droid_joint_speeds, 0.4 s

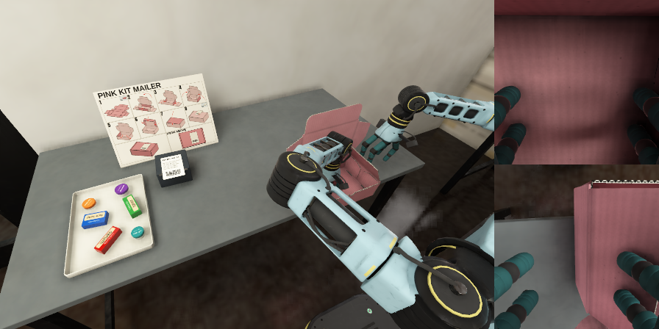R joints 83 47 -80 101 -87 86 144, 476 -144 121, 0 21 -98, 0 98 21, 67, tips 18 -43 129, 19 41 129, -19 41 129, -19 -43 129. L joints 94 20 -111 87 -86 70 156, 479 52 16, 1 0 -100, 0 100 0, 93, tips 18 55 131, 19 -55 131, -19 -54 131, -19 55 131. Torso joints 639. Base. Camera 71 515 701, 66 -27 -70, -38 -92 0

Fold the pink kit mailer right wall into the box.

[-0.01, -0.35, -0.19, -0.12, -0.25, 0.06, 0.23, 0.38, 0.000, 0.000, 0.000, 0.000, 0.000, 0.000, 0.000, 0.000, 0.000, 0.000, 0.000, 0.000, 0.00, 0.00, 0.00, 0.00, 0.00, 0.00, 0.00, 0.30, 0.000, 0.000, 0.000, 0.000, 0.000, 0.000, 0.000, 0.000, 0.000, 0.000, 0.000, 0.000, 0.000, 0.000, 0.000, 0.000]
